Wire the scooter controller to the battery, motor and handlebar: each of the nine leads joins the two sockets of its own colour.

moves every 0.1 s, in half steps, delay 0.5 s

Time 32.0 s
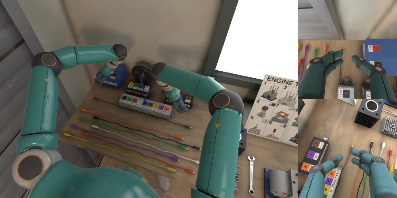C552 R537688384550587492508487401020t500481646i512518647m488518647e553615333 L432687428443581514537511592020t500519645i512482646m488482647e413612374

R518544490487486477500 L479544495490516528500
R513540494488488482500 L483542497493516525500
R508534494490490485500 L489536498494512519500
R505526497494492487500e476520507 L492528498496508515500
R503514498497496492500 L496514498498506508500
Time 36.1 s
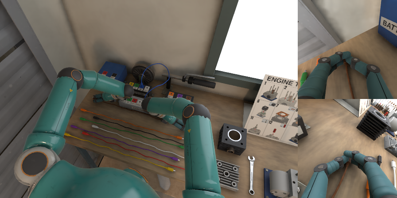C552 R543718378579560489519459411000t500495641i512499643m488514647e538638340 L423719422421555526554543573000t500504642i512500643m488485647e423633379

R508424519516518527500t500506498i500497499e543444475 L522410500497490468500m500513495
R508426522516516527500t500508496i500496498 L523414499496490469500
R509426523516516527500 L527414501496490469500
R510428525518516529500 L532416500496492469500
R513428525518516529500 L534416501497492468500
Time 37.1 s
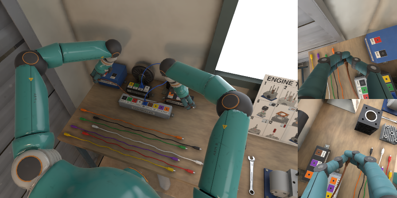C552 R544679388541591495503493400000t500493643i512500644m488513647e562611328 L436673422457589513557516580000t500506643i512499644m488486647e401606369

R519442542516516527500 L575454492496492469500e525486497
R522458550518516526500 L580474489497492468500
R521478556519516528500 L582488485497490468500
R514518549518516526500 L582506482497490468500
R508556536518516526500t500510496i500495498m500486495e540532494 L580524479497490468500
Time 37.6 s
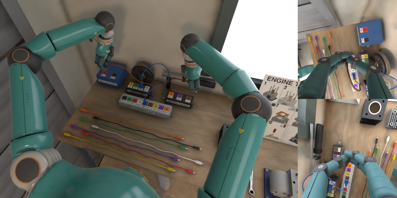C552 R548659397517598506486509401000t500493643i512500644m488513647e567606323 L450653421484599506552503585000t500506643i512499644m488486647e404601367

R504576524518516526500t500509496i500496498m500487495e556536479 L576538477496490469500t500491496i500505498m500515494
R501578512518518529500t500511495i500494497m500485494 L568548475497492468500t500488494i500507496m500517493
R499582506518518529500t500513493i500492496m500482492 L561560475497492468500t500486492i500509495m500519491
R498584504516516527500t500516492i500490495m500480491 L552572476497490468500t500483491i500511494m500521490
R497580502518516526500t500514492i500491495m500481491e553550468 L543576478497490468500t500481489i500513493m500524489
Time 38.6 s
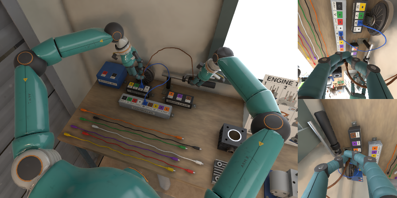C552 R552676413474588540448522417000t500497642i512500644m488506645e586625316 L491664409541591503531483594000t500505642i512500643m488486647e400611371

R500522500t500518489i500484491m500486493 L503526498t500494498i500503499m500515494
R500508500500500500500t500520487i500482490m500484492 L502510499t500495498i500503499
R500500500t500518489i500484491m500486493 Lt500494497
Rt500511493i500489495m500492496 Lt500492496
Rt500506496i500494497m500496498
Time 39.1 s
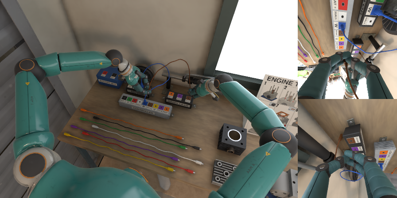C552 R551694413466579551438522424000t500498642i512501644m488503644e591635312 L496683405556583503524481595000t500504642i512501643m488486647e396619373

Rt500499500i500499500m500501501
Rt500495501i500503501m500505502
Rt500496501
hold
Ri500502501
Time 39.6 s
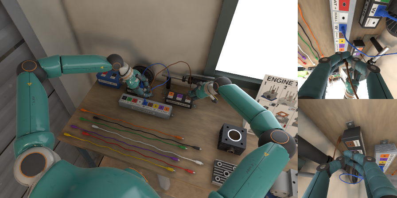C552 R551696413466579551438522424000t500498642i512500645m488502644e591635312 L496686405556583503524481595000t500506643i512500644m488486647e397620373

hold
Rm500499500
R502496499 L503498501500502500500
R505480494t500496501i500504501m500502500 L510488500500510500500
R513460484t500491502i500511501m500508501 L518478502502518499500
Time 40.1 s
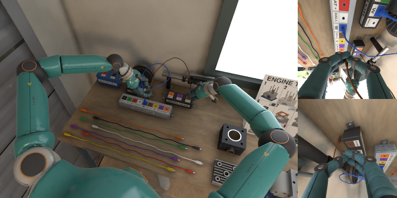C552 R551696413466579551438522424000t500494643i512502645m488507646e591635312 L496686405556583503524481595000t500506643i512500644m488486647e397620373

R526444470494496495500t500488502i500515501m500511501 L526468502503524501500
R537440458486492490500t500490501m500510500 L531462503503528501500
R546444444482492488500m500506500e514456471 L536456502503532501500
R554456431480490485500t500498500e517456461 L538454503503536501500
R560468425480490485500 L541450503503538501500
R559482420480490485500i500500499 L541452503503536501500
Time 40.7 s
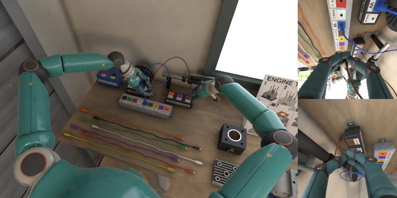C552 R553690411466580550439522424005t500488644i512509647m488510646e594631309 L499682405556583498532480592000t500506643i512500644m488486647e400621374

R558492419480488485500t500501500 L541452503506536501500
R559498416479488483500 L539450504509536503500
R557508417479490483500e515484455 L537450504512534504500
R554514417480490485500 L537450504515532504500
R553520418480490485500 L532450505519530506500
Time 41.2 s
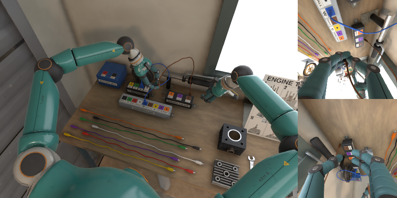C552 R567678393474591533448516416021t500480645i512519647m488518646e599622298 L509670406553583482560478577000t500506643i512500644m488486647e416621377

R552528420480490485500 L529448504523528509500
R544532431481492486500 L527452503527526508500
R535530442485492489500 L526454502529524507500
R525528459487494492500 L521454502529522507500
R518526473491496494500 L521454502530520508500
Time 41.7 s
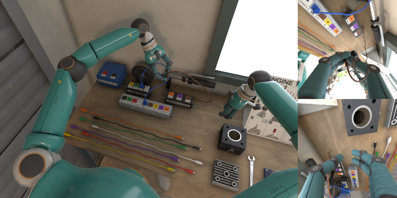C552 R583680370486598514459507409020t500481645i512518646m488518646e604619286 L519656406543587476582474551000t500506643i512500644m488486647e438617373

R510516486495498496500 L521454502532520507500
L523454501532518507500
L520454501532518507500
L520454501532518507500
L520454501531518506500
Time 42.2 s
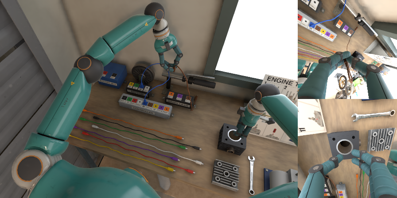C552 R593688353496600499465497406020t500481645i512518646m488518646e606621280 L525643407533594490593470522000t500506643i512500644m488486647e454608365

L522456500531520506500
L520454498532520507500
L522454497532518507500
L522454497532518507500
L522454497532518507500
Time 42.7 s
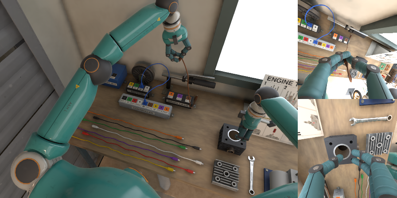C552 R594689352497600497466496406020t500481645i512518646m488518646e606621280 L531631408527595513596474497000t500506643i512500644m488486647e461601356

L521454495532518507500
L521454495531518506500
L521452495531520506500
L523454494532520507500
L523454491532518507500
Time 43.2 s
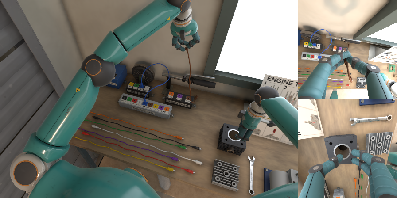C552 R594689352497600497466497406020t500481645i512518646m488518646e606621280 L537618408525590536595484473000t500506643i512500644m488486647e464595350

L523454491531518506500
L523452491531520506500
L520454491531520506500
L522454490531520506500
L524454489531520506500
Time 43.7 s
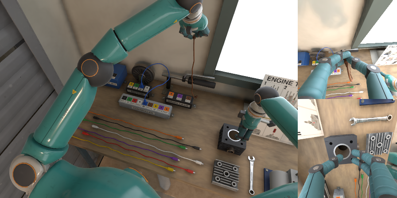C552 R594689352497600497466497406020t500481645i512518646m488518646e606621280 L543605407529577557588501453000t500506643i512500644m488486647e464589345

L524452486531520506500
L526450485531522506500
L529448482528524505500
L533448477525526505500
L537448469519530504500
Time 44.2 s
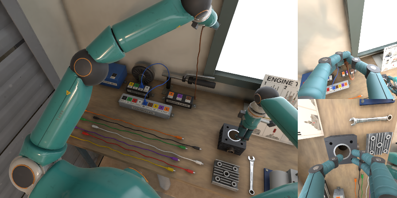C552 R594689352497600497466497406020t500481645i512518646m488518646e606621280 L550592405537560571578521441000t500506643i512500644m488486647e462585341

L542454462512532504500
L543480446503530508500
L541514433492524513500
L528542432484514516500
L516564435482506517500
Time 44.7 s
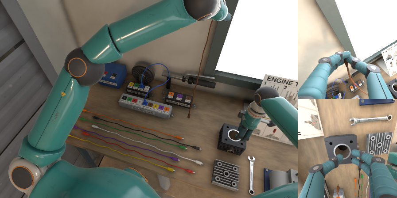C552 R594689352497600497466497406020t500481645i512518646m488518646e606621280 L558578399551543574562541433000t500506643i512500644m488486647e461582338

L506576442481500518500e501496494
L495578450481496518500t500490495i500505497e499496496
Re498494501 L473576465480488516500t500487494i500507496m500517493e487494506
L453574484480480516500t500488494
L433560505482476512500t500488494e463494531
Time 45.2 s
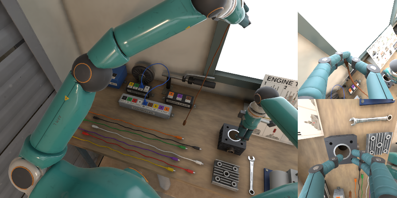C552 R594689352497600497466497406020t500481645i512518646m488518646e606621280 L568580383561552560542543420000t500506643i512500644m488486647e466583335

L423552519484474509500t500486492i500509495m500520491e456498542
L419544527486472507500t500483490i500511494m500522490e452498540
L420540528487472506500t500481488i500513493m500524489
L418540530487470506500t500479486i500514491m500526487
L417540528487470506500t500479487i500514492
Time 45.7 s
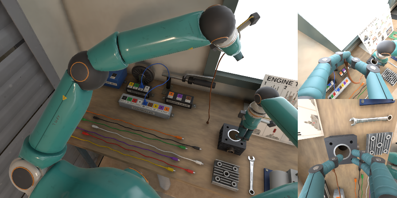C552 R594689352497600498466497406020t500481645i512518646m488518646e606620280 L560601373545570555545535418000t500505643i512500644m488486647e461581338

L417540528487472506500
L417540528487472506500t500482489i500512493m500525488
L417538528487470506500t500485492i500510495m500523490
L417540528487470506500t500490495i500505497m500518492e458504517
L419544527489470505500t500494498i500502499m500515494e457504515
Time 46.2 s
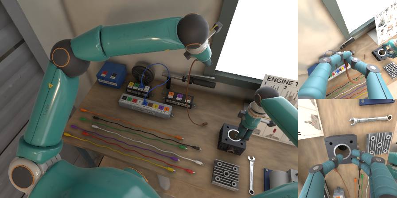C552 R594689352497600497466497406020t500481645i512518646m488518646e606620280 L538613381526579555564529429000t500504642i512501643m488486647e447580347

L420546526491470504500t500493497
L423552522492468503500
L425558522492468503500
L430562522496466501500
L433566519498466501500
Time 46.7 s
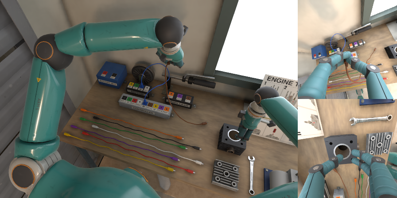C552 R594689352497600497466496406020t500481645i512518646m488518646e606620280 L514624389507586550580525445000t500505643i512501644m488486648e435582353

L434568517498466501500e470514513
L434568517498464501500e474514511
L435568515500464500500
L440564515500468500500
L462538509500480500500
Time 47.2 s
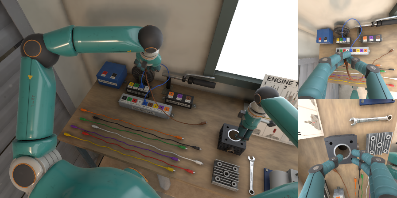C552 R594689352497600498466497406020t500481645i512518646m488518646e606620280 L494640395491589545593524471000t500505643i512500644m488486648e423586359

L488514504
hold
hold
hold
hold
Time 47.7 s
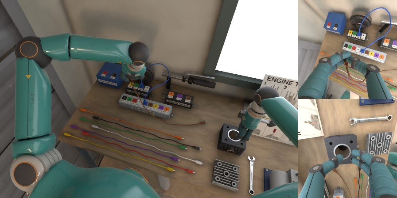C552 R594689352497600498466497406020t500481645i512518646m488518646e606620280 L476657399477589540597525500000t500505643i512500644m488486648e417590362

hold
L473530507500484500500
L445560511501470502500
L433574515502464503500
L435570515503464505500e490522514
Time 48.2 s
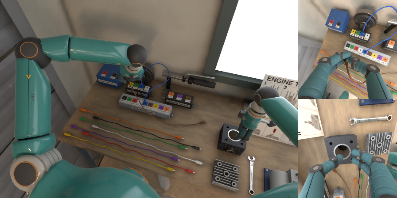C552 R594689352497600497466497406020t500481645i512518646m488518646e606620280 L476658399477589539597525501000t500505643i512500644m488486648e417590362

L436568513506466508500
L437568511508466512500
L437568511510466515500
L440564512511468516500
L444562510510470518500
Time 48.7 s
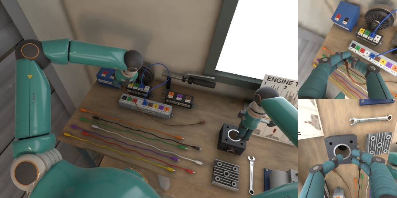C552 R594689352497600497466497406020t500481645i512518646m488518646e606620280 L464670402467588534594526522000t500505643i512500644m488486648e413596366

L445560509510470518500
L450556508511472516500e523532516
L457550508510474515500
L465540505508478512500
L472532505506484508500
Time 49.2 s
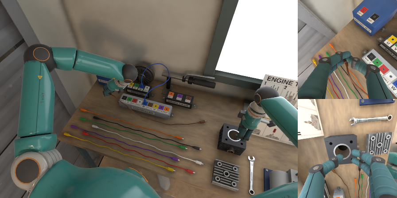C552 R594689352497600497466497406020t500481645i512518646m488518646e606620280 L447688405447580529578533552000t500505643i512500644m488486648e416604371

L483518504503492505500
hold
hold
hold
hold
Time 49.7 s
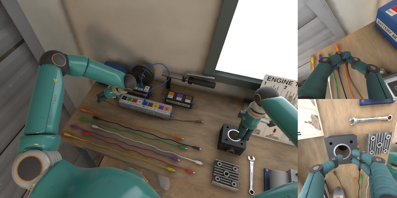C552 R594689352497600497466497406020t500481645i512518646m488518646e606620280 L434701407431569520558537572000t500505643i512500644m488486648e421613374

R490502510499498498500
R480504521497496495500
R475506527495492489500
R472506529493486483500
R467506533490482478500
R463508535487480475500
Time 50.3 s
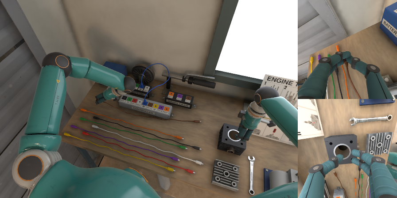C552 R594689352497600497466497406020t500481645i512518646m488518646e606620281 L433703407429568520557537574000t500505643i512500644m488486648e421614375

R462508536487480475500
R463508538487480475500
R463510538489478474500e448500570
R462512536489478474500e443502569
R462512536487480475500e439506566
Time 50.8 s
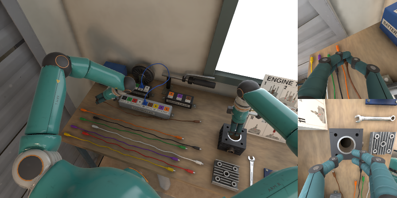C552 R586691360512599491477494403020t500481645i512518646m488518646e599620297 L433702407429568520557537574000t500505643i512500644m488486648e421614375

R462512536487480475500e435510564
R462514536487478475500e433514558
R463512538489478474500e430514553
R465518534489478474500
R465522534487478475500 L499502498
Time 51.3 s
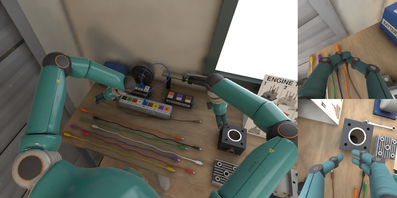C552 R576693370538591484494486401020t500481645i512518646m488518646e585621316 L433702407430568520557537574000t500505643i512500644m488486648e421613375

R465520534487480475500
R466522531487480475500
R469524529489480476500
R475526524491482480500
R482530517495488486500
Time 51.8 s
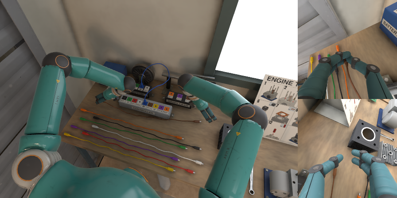C552 R567697380562577484509473404020t500481645i512518646m488518646e566626330 L433703407429568519557537573000t500505643i512500644m488486648e421614375

R488530511497494492500
R495518506498496497500
R498508501
hold
R500500500
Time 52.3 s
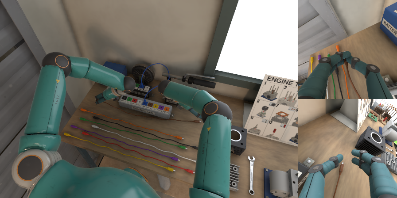C552 R559704388579561489518460410020t500481645i512518646m488518646e549636338 L433702407430568520557537574000t500505643i512500644m488486648e421613375

R500502500t500502500i500498500m500498500
R494510495t500504499i500497499m500497499
R488520489t500501500i500498500m500498500
R486530487502500499500t500505499i500496499m500496499
R490536490t500499501i500500501m500500501
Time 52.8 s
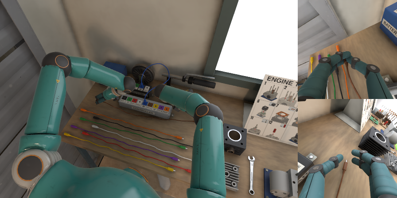C552 R558707389580559490519459411020t500481645i512518646m488518646e547638338 L433702407430568520557537574000t500505643i512500644m488486648e421613375

R493536493t500504499i500498499m500497499e491518501
R497532495t500498501i500501501m500501501e491514501
R499526498 L500500500
R500520500
R500514500t500497501m500501500
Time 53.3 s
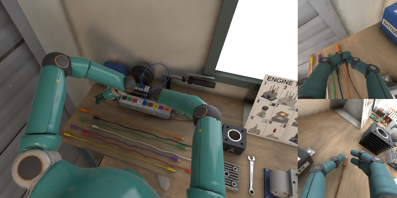C552 R556713386581558490519459411012t500485645i512515646m488515646e546642338 L433702407430568520557537574000t500505643i512500644m488486648e421613375

Rt500495502
Rt500494502
Rt500492503
Rt500498503i500496500m500496500
R499514496t500501502i500495500m500495500
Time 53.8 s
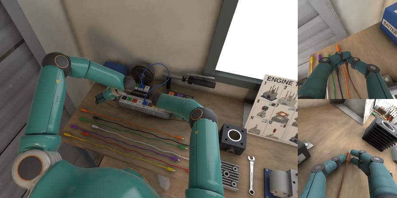C552 R555718386581558491518460410011t500487644i512516647m488516647e544645339 L433702407430568520557537574000t500505643i512500644m488486648e421614375

R501516497i500495500m500495500
R501518494t500502501i500495500m500499500
Rt500496502i500495500
R501516494i500495500
Rt500497502i500497500
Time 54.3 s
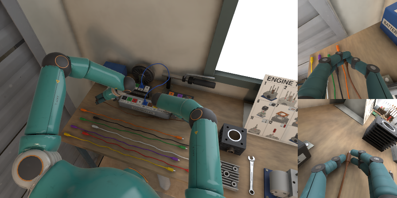C552 R555718386581558491518460410007t500489644i512513647m488514647e544645339 L433703407430568520557537574000t500505643i512500644m488486648e421614375

Rt500507497i500493496m500489496
Rt500517491i500486492m500481492
R503516493t500524486i500481489m500474488
R501516494t500522486
Rt500521487
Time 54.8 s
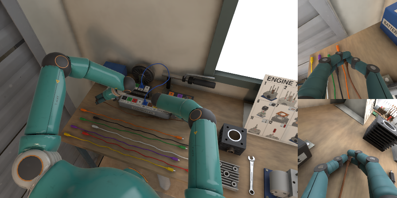C552 R555719387581558491518460410002t500492644i512507647m488515647e544646339 L433703407430568520557537574000t500505643i512500644m488486648e421614375

hold
R499512496 L501496502
R498496497501500504500 L504478499
R496474498502502506500 L507458500501498497500
R497448502508506512500 L510442500499496488500
